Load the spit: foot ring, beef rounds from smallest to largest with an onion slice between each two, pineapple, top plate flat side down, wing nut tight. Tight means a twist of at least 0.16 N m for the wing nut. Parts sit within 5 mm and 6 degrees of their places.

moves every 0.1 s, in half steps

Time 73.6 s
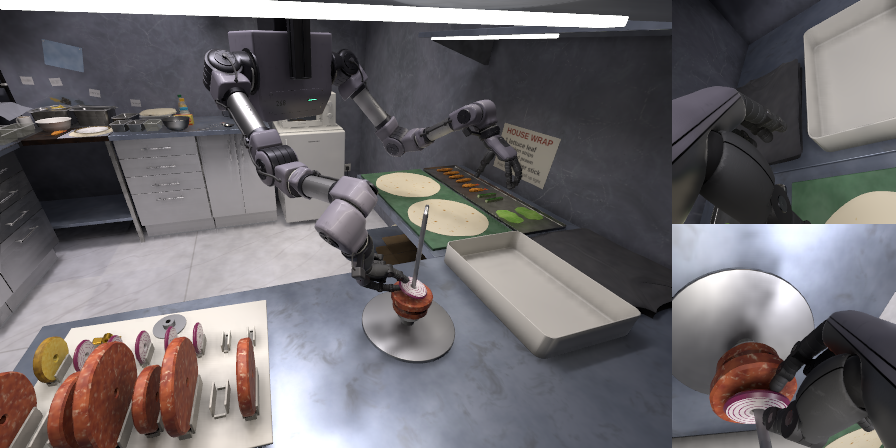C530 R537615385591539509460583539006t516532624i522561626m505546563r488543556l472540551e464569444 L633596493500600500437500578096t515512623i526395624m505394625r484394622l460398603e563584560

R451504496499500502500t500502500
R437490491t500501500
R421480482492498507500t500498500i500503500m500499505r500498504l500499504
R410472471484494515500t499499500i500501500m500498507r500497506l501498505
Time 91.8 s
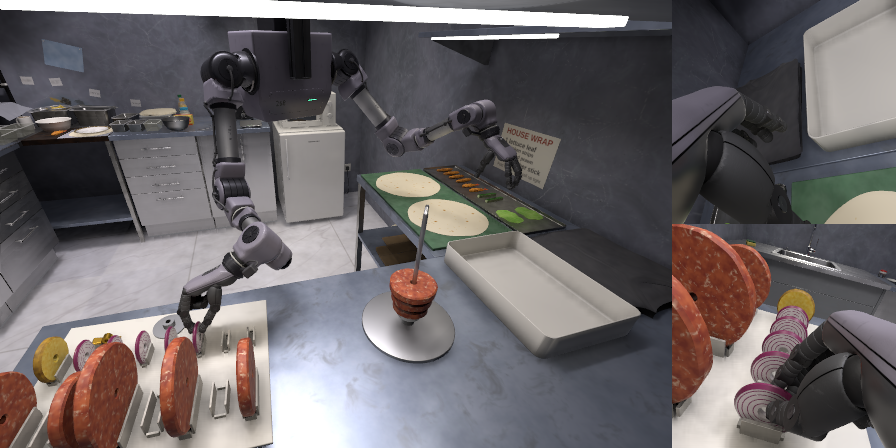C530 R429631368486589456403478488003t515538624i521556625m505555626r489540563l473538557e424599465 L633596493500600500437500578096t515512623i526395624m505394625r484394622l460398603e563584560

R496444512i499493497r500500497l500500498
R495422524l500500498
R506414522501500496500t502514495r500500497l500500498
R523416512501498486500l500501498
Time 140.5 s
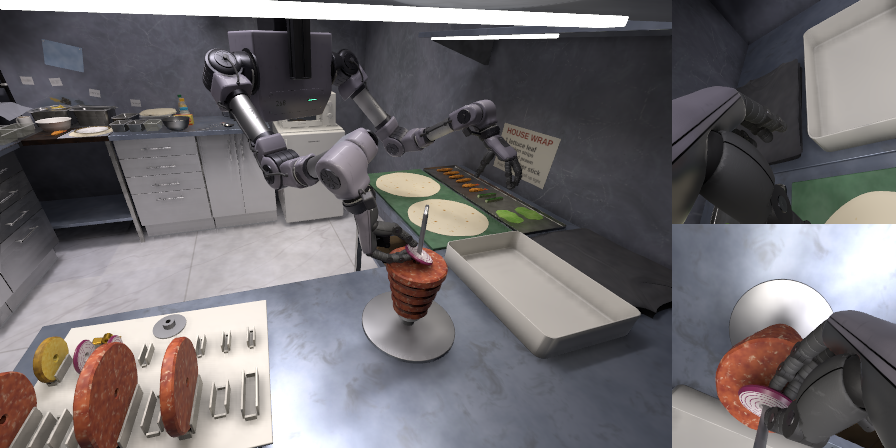C530 R539592384592538507462592496014t514532624i522561626m505561625r488543555l472540551e466574451 L633596493500600500437500578096t515512623i526395624m505394625r484394622l460398603e563584560

R464508498
R448502496499500502500i500501499m500502500r500498504l500499504
R432486492r500497506
R417480484495502506500t501498500i500503500m500504501r500498508l500499505
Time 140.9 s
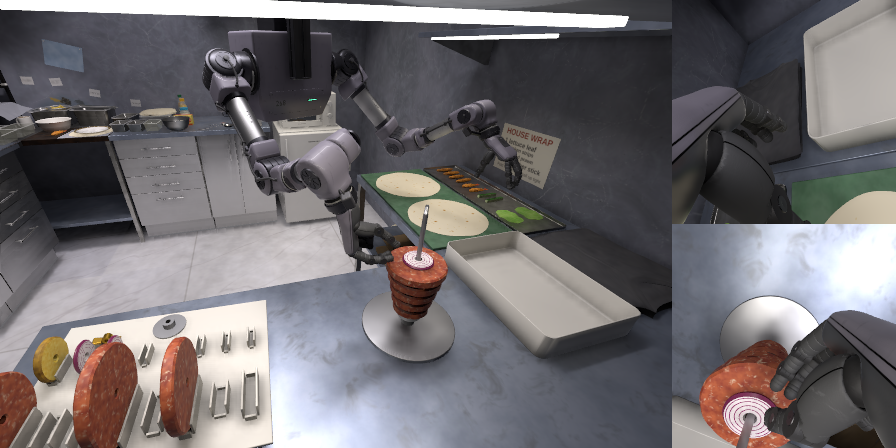C530 R528591383592539507461592496015t514532624i522561625m505563625r488541559l473539554e459579450 L633596493500600500437500578096t515512623i526395624m505394625r484394622l460398603e563584560

R406484473489504514500t501499500i500501500m500500501l500499505
R400492467486504519500t500497500i500503500m500502500r500500504
R399496465485504521500t500499500i500501500m500499500r500500503l500499503
R399496465485504524500t500497500i500503500m500503500
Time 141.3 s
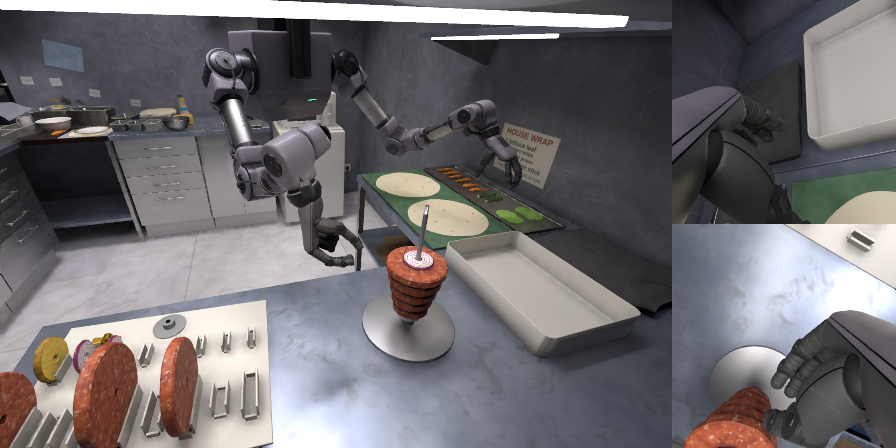C530 R508589377586550500450586489020t515530624i522564625m505564625r489540565l473538559e448582446 L633596493500600500437500578096t515512623i526395624m505394625r484394622l460398603e563584560

R397496464485506524500t500499500i500501500m500500501
R399498465485506524500t500497500i500503500m500503500
R400500467487506525500t500499500i500501500m500500499
R400502467488506526500t500498500i500502500m500502499
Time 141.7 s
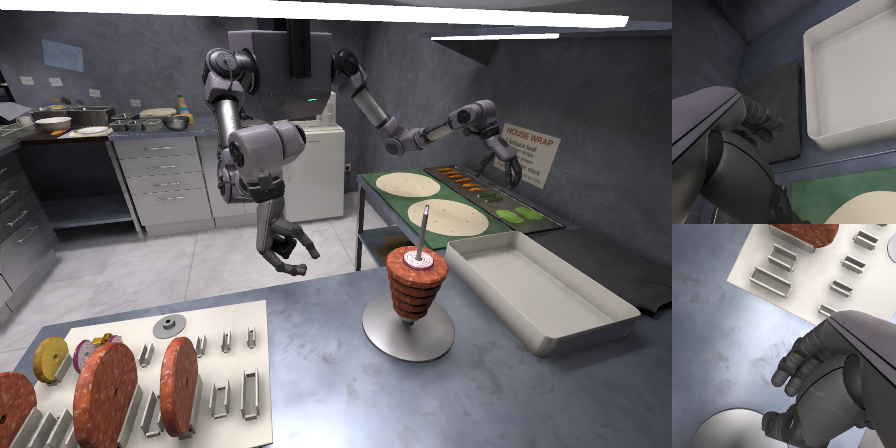C530 R486589369576564490435574483024t515527624i522567625m505566625r489540566l473537559e437583443 L632596493500600500437500578096t515512623i526395624m505394625r484394622l460398603e563584560

R402500465487506525500
R400502467488508526500
R400504467490508527500t500499500
R400506467490508527500
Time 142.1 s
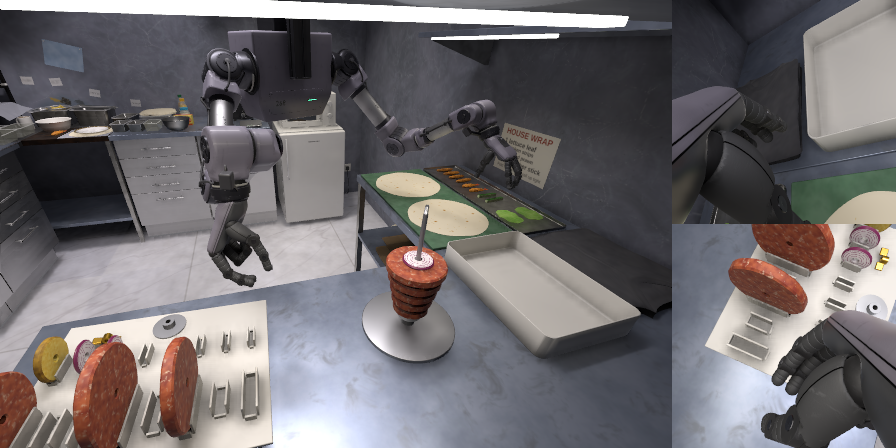C530 R464590362562576481422559481026t515526624i522568625m505567625r489540566l473537559e426582440 L633596493500600500437500578096t515512623i526395624m505394625r484394622l460398603e563584560

R402506465490508527500
R400508467490508527500
R399508465491508526500
R400510467493508527500
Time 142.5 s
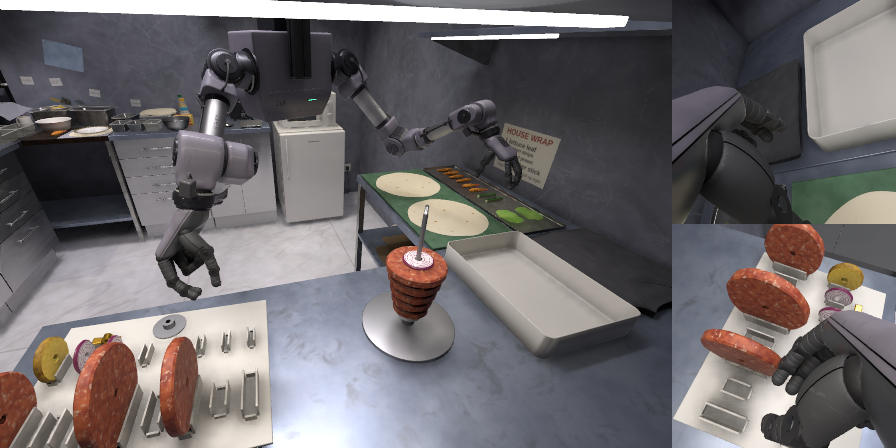C530 R442592354545585473411542482026t515526624i522568625m505568625r489540566l473537559e415581438 L633596493500600500437500578096t515512623i526395624m505394625r484394622l460398603e563584560

R403512466493510527500
R405514467494510525500
R400516467495508526500
R402516465494506525500
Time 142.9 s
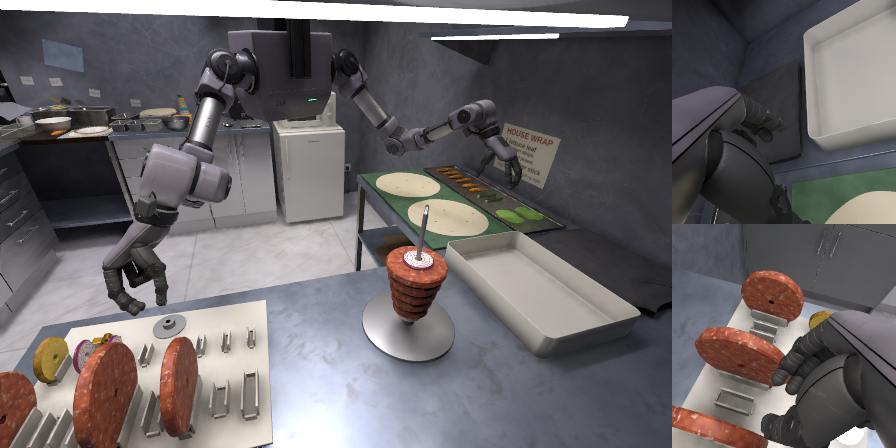C530 R421595347527591467404523486027t515526624i522568625m505568625r489540566l473537559e406578437 L633596493500600500437500578096t515512623i526395624m505394625r484394622l460398603e563584560

R402516465494504525500
R403518466492504524500
R403520466492502524500
R403520466492500524500
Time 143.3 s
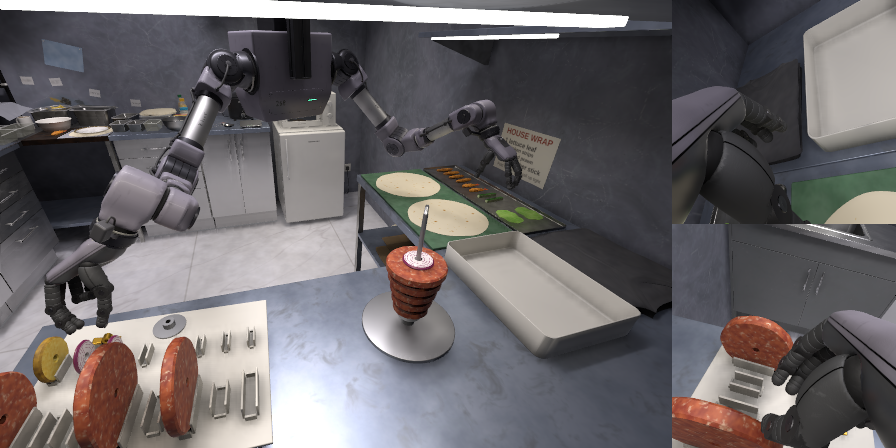C530 R400599339510592463401506488027t515526624i522568625m505568625r489540566l473537559e399576437 L633596493500600500437500578096t515512623i526395624m505394625r484394622l460398603e563584560

R400522467491500523500
R403522466491498523500
R403524466492498521500
R417520471491498518500
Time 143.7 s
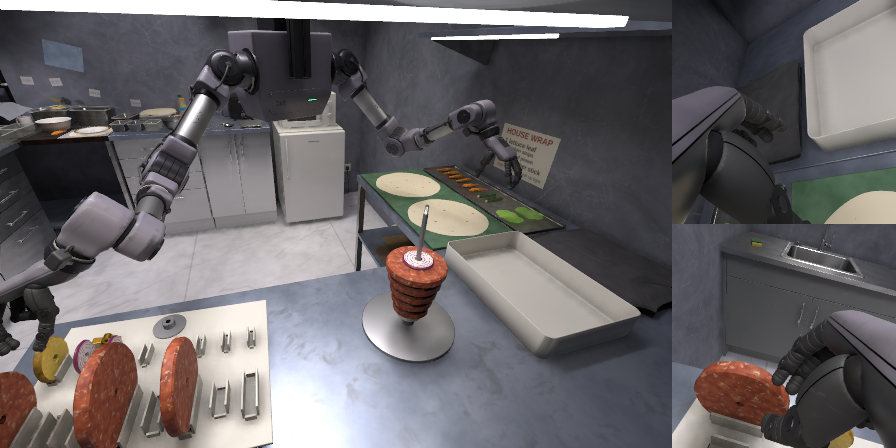C530 R378603332496591458402489487027t515526624i522568625m505568625r489540566l473537559e394573437 L632596493500600500437500578096t515512623i526395624m505394625r484394622l460398603e563584560

R435516477494498515500
R462510487496500509500
R488504493
hold
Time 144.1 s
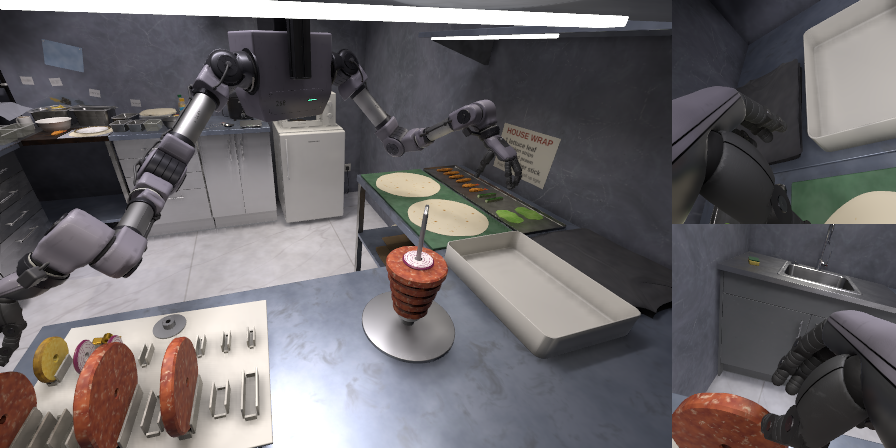C530 R368605328489589455403481486027t515526624i522568625m505568625r489540566l473537559e394572436 L633596493500600500437500578096t515512623i526395624m505394625r484394622l460398603e563584560

hold
R500504500
R502518491
R505534484499500502500
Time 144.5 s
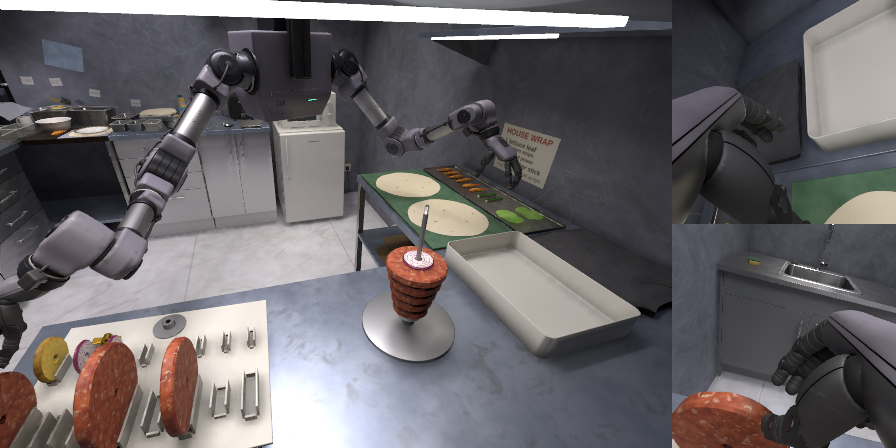C530 R368607328489589455403481487027t515526624i522568625m505568625r489540566l473537559e395572435 L632597493500600500437500578096t515512623i526395624m505394625r484394622l460398603e563584560

R507542480
R506542482t500502500i500498500m500499500
R505530486t500505500i500495500m500496500
R503516492
